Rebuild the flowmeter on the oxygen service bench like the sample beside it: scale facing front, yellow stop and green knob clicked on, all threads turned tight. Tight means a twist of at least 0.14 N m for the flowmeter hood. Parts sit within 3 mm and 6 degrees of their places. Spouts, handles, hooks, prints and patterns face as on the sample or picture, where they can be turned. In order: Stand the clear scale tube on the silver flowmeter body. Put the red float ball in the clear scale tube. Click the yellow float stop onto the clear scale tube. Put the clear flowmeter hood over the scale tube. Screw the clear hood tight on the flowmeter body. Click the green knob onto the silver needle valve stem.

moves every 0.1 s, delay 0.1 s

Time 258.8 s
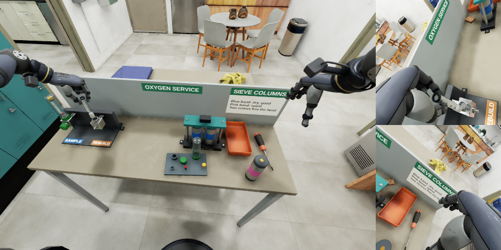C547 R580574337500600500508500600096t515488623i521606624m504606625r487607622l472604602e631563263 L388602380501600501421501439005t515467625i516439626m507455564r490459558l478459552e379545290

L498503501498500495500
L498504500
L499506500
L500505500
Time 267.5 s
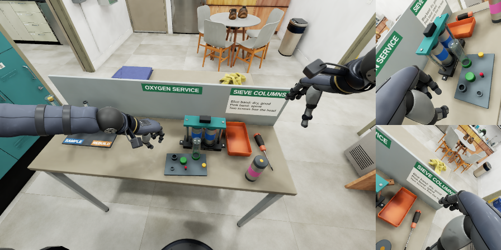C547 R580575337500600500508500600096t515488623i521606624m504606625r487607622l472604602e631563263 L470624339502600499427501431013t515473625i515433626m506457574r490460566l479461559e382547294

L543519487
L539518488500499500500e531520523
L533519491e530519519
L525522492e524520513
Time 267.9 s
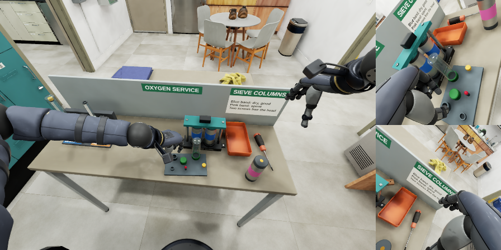C547 R580575337500600500508500600096t515488623i521606624m504606625r487607622l472604602e631563263 L488633334501600500428500430013t515473625i515433626m506457574r490460566l479461559e395556306

L517522494
L510521497
L505519499
L501515499500500501500
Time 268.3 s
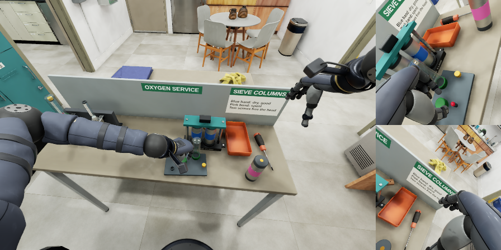C547 R580574337500600500508500600096t515488623i521606624m504606625r487607622l472604602e631563263 L497642331501600500429500430013t515473625i515433626m506457574r490460566l479461559e403564310

L500509499
L500504500
hold
hold
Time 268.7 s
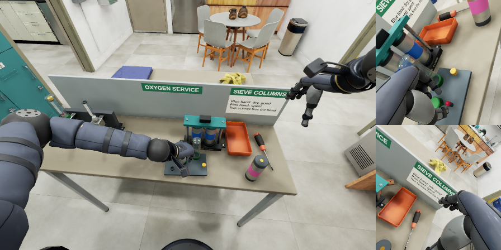C547 R580574337500600500508500600096t515488623i521606624m504606625r487607622l472604602e631563263 L497646331500600500429500430013t515473625i515433626m506457574r490460566l479461559e405567310

hold
L499505499
L498510499
L498513499500499500500
L499512500
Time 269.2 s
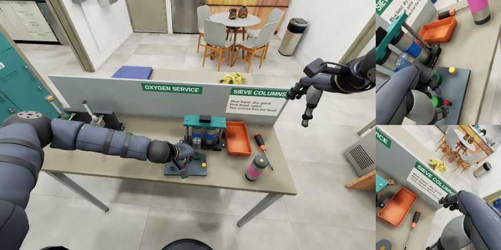C547 R580574337500600500508500600096t515488623i521606624m504606625r487607622l472604602e631563263 L497649331500600500429500430013t515473625i515433626m506457574r490460566l479461559e405569309

L500510500
L500507500
L500504500
hold
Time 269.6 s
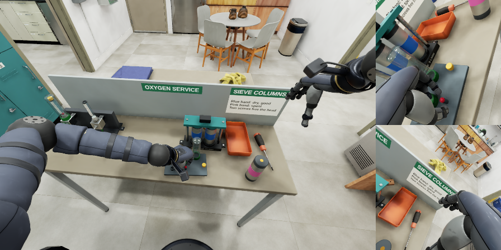C547 R580574337500600500508500600096t515488623i521606624m504606625r487607622l472604602e631563263 L497653331500600500429500429013t515473625i515433626m506457574r490460566l479461559e405572309

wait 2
Lt500494500i501507500
hold
Lt500494500i501508500
Lt500494500i501507500
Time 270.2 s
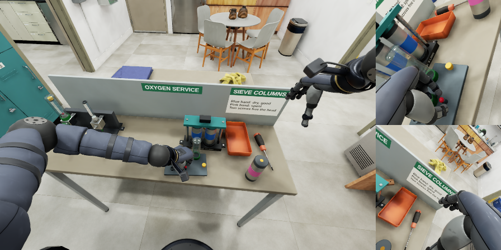C547 R580574337500600500508500600096t515488623i521606624m504606625r487607622l472604602e631563263 L497653331500600500429500429007t515469625i516438626m506457574r490460566l479461559e405572309

Lt500495500i501507500
Lt500495499i501508499
Lt500497499i500506498m500500499
Lt501494498i501508497m501500497r500499498l500499498
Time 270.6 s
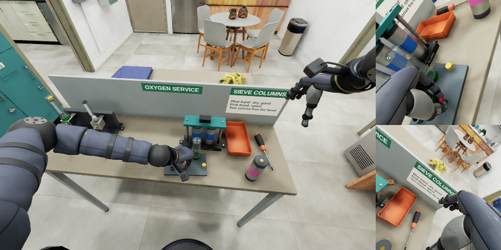C547 R580574337500600500508500600096t515488623i521606624m504606625r487607622l472604602e631563263 L497653331500600500429500429000t515465625i516442627m506457574r490460566l479461559e405572309

Lr500500497l501500497
Lt501493498m500500497
Lm500500497r500500497l501500498
hold
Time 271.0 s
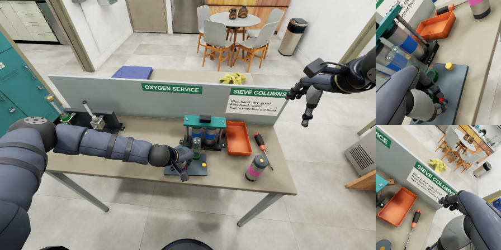C547 R580574337500600500508500600096t515488623i521606624m504606625r487607622l472604602e631563263 L497653331500600500429500429000t515465625i516444626m507457572r490460563l479461557e405572309

Lm500500497r500499497l500499498
L500496500
L499487500500499500500e498492501
L497478501m500499498r500499498l500499499e494485501
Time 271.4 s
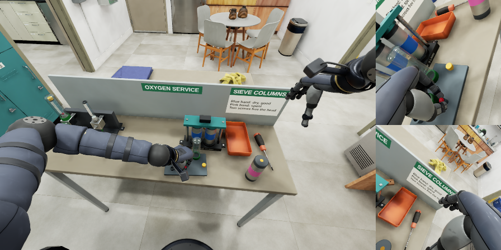C547 R580574337500600500508500600096t515488623i521606624m504606625r487607622l472604602e631563263 L497652331500600500429500429000t515465625i516444626m506457568r490459560l479460554e405572309

L492472503501498499500e490479500
L483471508500496500500e483477496
L471473513500493500500e476479489
L462475517500491500500e472479484
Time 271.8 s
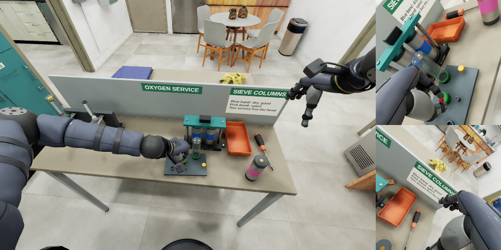C547 R580575337500600500508500600096t515488623i521606624m504606625r487607622l472604602e631563263 L491641333500600500433500426001t515465625i516444626m506456566r490458559l478459554e400564308

L457477519500491500500e469478480
L455478520500491500500
L455478519500491500500
L455478519499491500500
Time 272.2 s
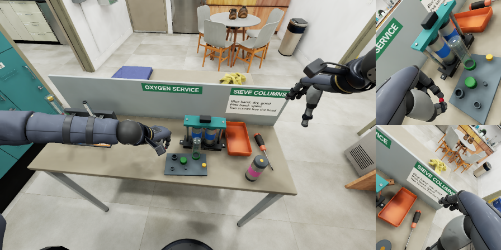C547 R580575337500600500508500600096t515488623i521606624m504606625r487607622l472604602e631563263 L473631341500600501444501417001t515465625i516444626m506456566r490458559l478459554e388555299

L455478520499491500500
Re500499500 L455478521500492500500e481485477
L455478521500492501500e484486478
L455478520500491501500e485490478
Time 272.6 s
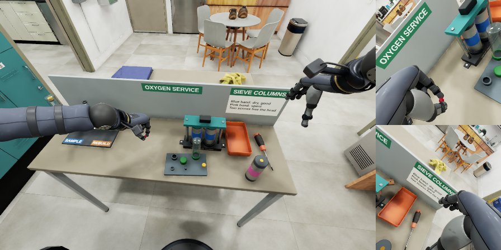C547 R580575337500600500508500600096t515488623i521606624m504606625r487607622l472604602e631563263 L453621350501600500455500411001t515465625i516444626m506456566r490458559l478459554e377549288

L456478520500491500500e486493478
L456478520500491500500e489493481
L455478520500491500500
L455478520500491501500
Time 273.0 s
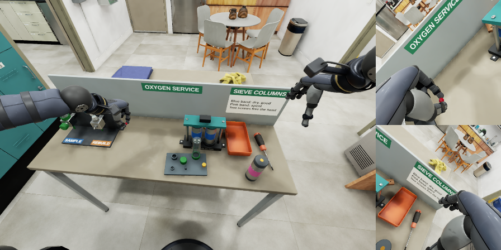C547 R580574337500600500508500600096t515488623i521606624m504606625r487607622l472604602e631562263 L434611359501600500468500405001t515465625i516444626m506456566r490458559l478459554e372545279

L455479520500491501500
L456478520500491500500
L456479519500491500500
L458479518500492500500e499493497
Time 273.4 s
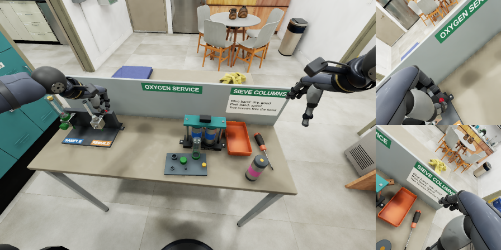C547 R580574337500600500508500600096t515488623i521606624m504606625r487607622l472604602e631562263 L414601367501600500481500402001t515465625i516444626m506456566r490458559l478459554e369544274

L462481517500493500500
L466483516500493501500
L470486514500494501500
L475487512500495501500
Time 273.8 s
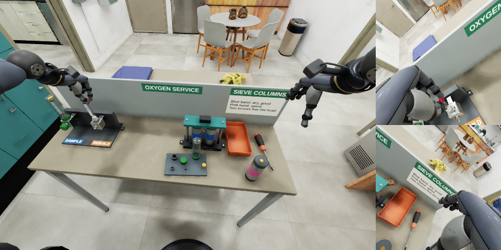C547 R580575337500600500508500600096t515488623i521606624m504606625r487607622l472604602e631563263 L398594374501600500491500400001t515465625i516444626m506456566r490458559l478459554e369542274

L479490509500495500500
L485495506501495500500
L491503503501496501500
L496506502
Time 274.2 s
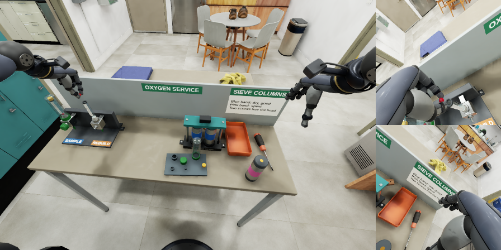C547 R580575337500600500508500600096t515488623i521606624m504606625r487607622l472604602e631563263 L390591378500600501498501400001t515465625i516444626m506456566r490458559l478459554e370542275

L499504501500499500500
hold
hold
hold
L500507501
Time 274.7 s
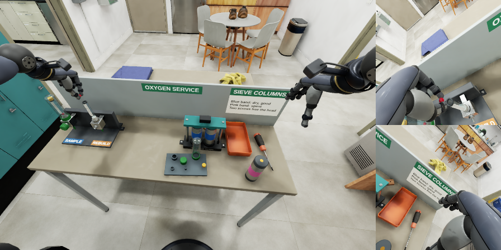C547 R580575337500600500508500600096t515488623i521606624m504606625r487607622l472604602e631563263 L389593378500600500500500400001t515465625i516444626m506456566r490458559l478459554e370542276

L501514502
L501516502
L501512501
L501507500
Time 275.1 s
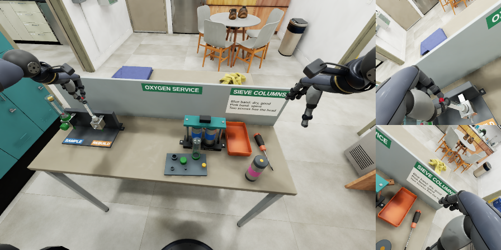C547 R580575337500600500508500600096t515488623i521606624m504606625r487607622l472604602e631563263 L389597379500600500500500400001t515465625i516444626m506456566r490458559l478459554e370543277

hold
hold
hold
Lt501495498i500505498
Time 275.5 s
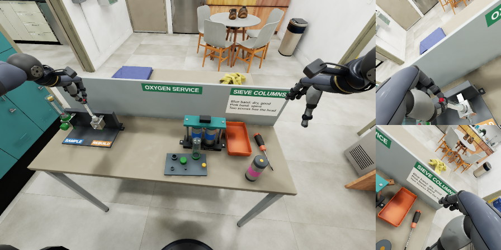C547 R580575337500600500508500600096t515488623i521606624m504606625r487607622l472604602e631563263 L389599379500600500500500400001t515465625i516444626m506456566r490458559l478459554e370544277

Lt500498500i500502500
Lt500501500i500499500
Lt500502500i500498500
L500499500t500503500i500497500
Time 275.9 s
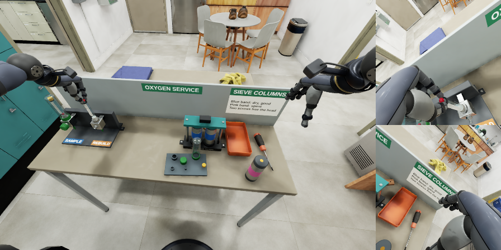C547 R580575337500600500508500600096t515488623i521606624m504606625r487607622l472604602e631563263 L390599379500600500500500400002t515466625i516443626m506456566r490458559l478459554e370544277

Lt500504500i500495500
Lt500511500i499488500m500500502r500501503l500500502
Lt500508500i499489499m500499504r500502503
Li499492499r500502504l501502503
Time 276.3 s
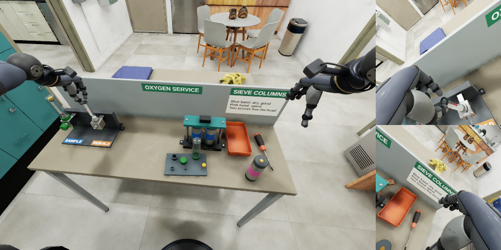C547 R580575337500600500508500600096t515488623i521606624m504606625r487607622l472604602e631563263 L389599379500600501500501400013t515473625i516435626m506456567r490459560l478459554e370544277

Lm500500502r500501503l501502503
Lm500500502
Lm500500502r500500502l500500502
Li500501500l500500502
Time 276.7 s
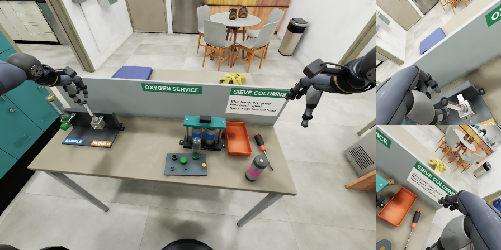C547 R580575337500600500508500600096t515488623i521606624m504606625r487607622l472604602e631563263 L389599379500600501500501400019t515477625i515429625m506455571r490461564l479461558e370544277

Li500501500m500500502r500500502
Lr500499501
Lm500501501r500499501
Lm500501501
L500499500
L500498500m500501501
L500491500500499500500
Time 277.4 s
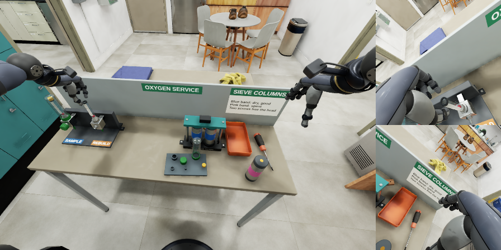C547 R580575337500600500508500600096t515488623i521606624m504606625r487607622l472604602e631563263 L389599379500600500500500400018t515477625i515430625m507456574r490460566l479461559e370544277

L501484499500497500500
L508482496500495500500
L516487492500493499500
L528499487500491499500e499495497
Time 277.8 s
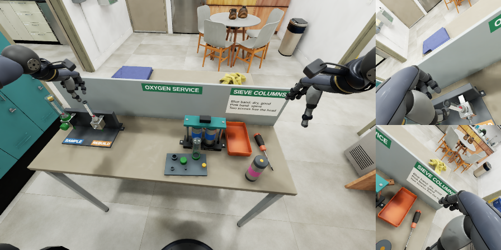C547 R580575337500600500508500600096t515488623i521606624m504606625r487607622l472604602e631563263 L392593378500600501505501400018t515477625i515430625m507457574r490460566l479461559e370542276

L537510484501489499500e500496499
L543515482501488499500
L546517481500488499500
L547517480500488499500
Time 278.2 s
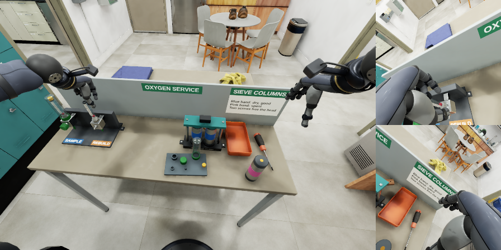C547 R580574337500600500508500600096t515488623i521606624m504606625r487607622l472604602e631563263 L408597371502600502522502402018t515477625i515430625m507457574r490460566l479461559e370541276

L546517480500488499500
L546517480500488499500e515498524
L546517480500488499500e519498528
L546517480501487498500e524499531
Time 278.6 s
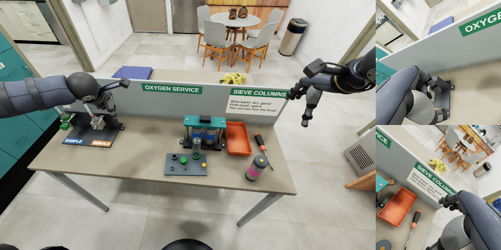C547 R580575337500600500508500600096t515488623i521606624m504606625r487607622l472604602e631563263 L428604362502600503539502408018t515477625i515430625m507457574r490460566l479461559e375541284

L546518480501487498500
L546517480500488499500
L547517480500488499500
L547518480500488499500e542510535
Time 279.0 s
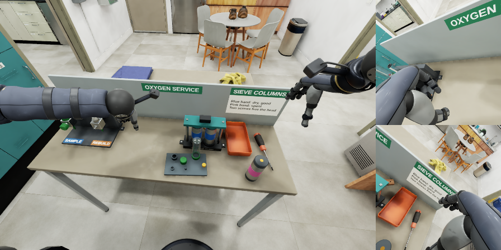C547 R580574337500600500508500600096t515488623i521606624m504606625r487607622l472604602e631563263 L448611354503600505555502416018t515477625i515430625m507457574r490460566l479461559e386542298

L546517481500487499500e546510533
L546517481501486499500e548513530
L546517481501485498500e552518526
L546517482501483498500
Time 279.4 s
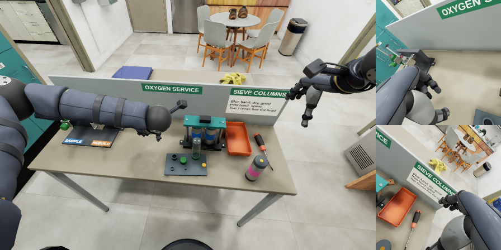C547 R580575337500600500508500600096t515488623i521606624m504606625r487607622l472604602e631563263 L469620345504600506571502429018t515477625i515430625m507457574r490460566l479461559e406547313

L545516484500483499500
L545516485500487499500
L546518485500492499500e551521506
L547518487501494499500e551517503
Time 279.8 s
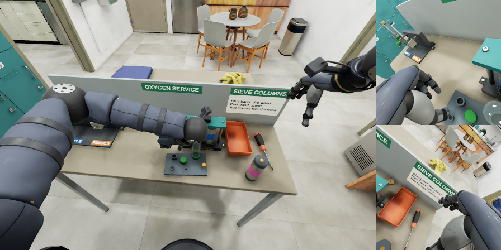C547 R580574337500600500508500600096t515488623i521606624m504606625r487607622l472604602e631563263 L488626339504600508584501446018t515477625i515430625m507457574r490460566l479461559e429557320

L547517489501493499500
L543516493500492499500
L539515496500492499500
L531518497501492499500e532524489
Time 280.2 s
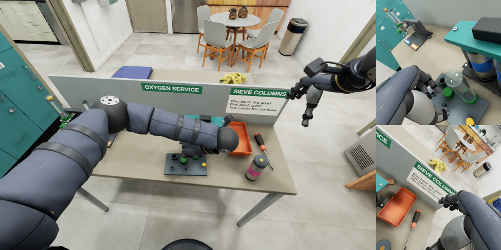C547 R580574337500600500508500600096t515488623i521606624m504606625r487607622l472604602e631562263 L508634335504600509590501456018t515477625i515430625m507457574r490460566l479461559e450565320

L522520498501493499500e523530487
L513521499501496499500e513530487
L507520500500498499500e507526489
L503517500500498499500e503520491
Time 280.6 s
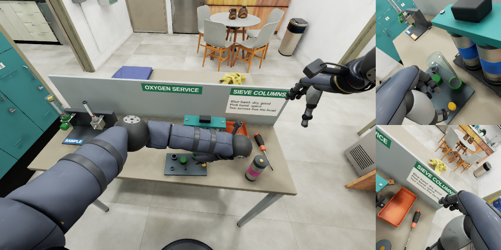C547 R580575337500600500508500600096t515488623i521606624m504606625r487607622l472604602e631563263 L517643334504599510593500464018t515477625i515430625m507457574r490460566l479461559e462577315

L501513500e502514494
L500506500
L499501500501500500500
hold
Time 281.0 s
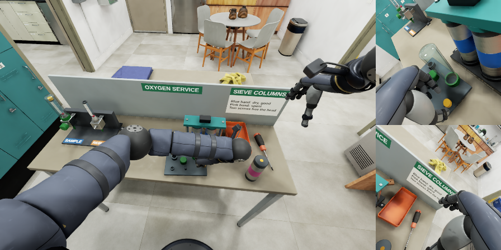C547 R580575337500600500508500600096t515488623i521606624m504606625r487607622l472604602e631563263 L517647334504599510594500465018t515477625i515430625m507457574r490460566l479461559e463583312

hold
L500506500e500508496
L500513500e500515492
L499516499e501514492
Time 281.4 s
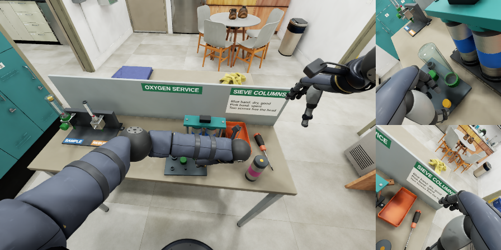C547 R580575337500600500508500600096t515488623i521606624m504606625r487607622l472604602e631563263 L517649334504599510594500465018t515477625i515430625m507457574r490460566l479461559e463584311

L499514499
L500512500500500500500
L500509500e501508496
L500504500
